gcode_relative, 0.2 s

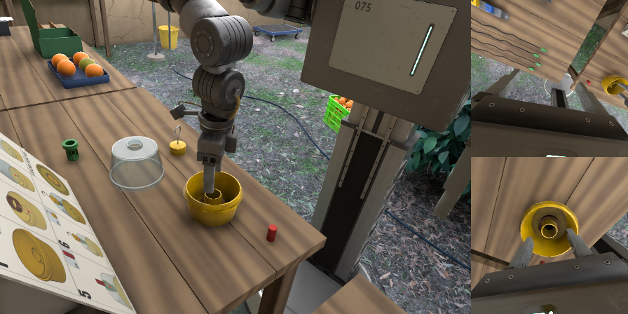R 463 -153 913, 0 0 -100, -84 -55 0, 66. L 561 295 1160, 0 0 -100, 0 -100 0, 110. Base. Camera 864 226 1340, -65 -52 -56, -67 74 9

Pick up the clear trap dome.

T1 G91 G1 X4.7 Y-16.6 Z33.9 A0.1 B-0.2 C-2.9 S66.1
